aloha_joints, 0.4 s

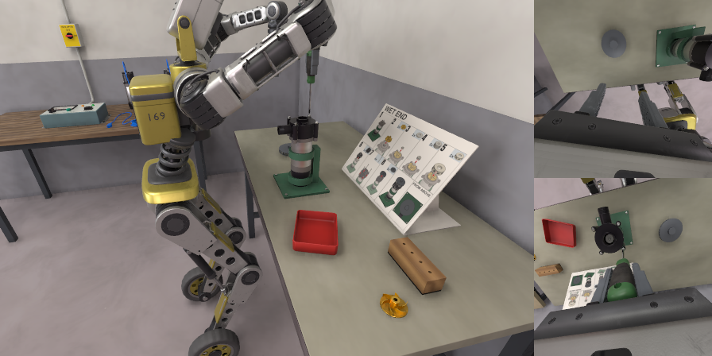R joints 123 12 -93 76 -59 102 -109, 425 -18 406, 0 0 -100, 8 100 0, 32. L joints 131 48 -104 104 120 -100 28, 392 209 368, 0 -1 -100, -45 -89 0, 58. Torso joints 370. Base. Camera -27 -910 565, 27 83 -49, 95 -32 -2
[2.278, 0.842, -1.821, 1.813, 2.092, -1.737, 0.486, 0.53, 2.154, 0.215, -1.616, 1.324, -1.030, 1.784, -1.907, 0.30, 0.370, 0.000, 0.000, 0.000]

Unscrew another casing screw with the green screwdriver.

[2.278, 0.842, -1.821, 1.814, 2.092, -1.737, 0.487, 0.53, 2.252, 0.200, -1.765, 1.316, -0.912, 1.701, -1.039, 0.21, 0.370, 0.000, 0.000, 0.000]
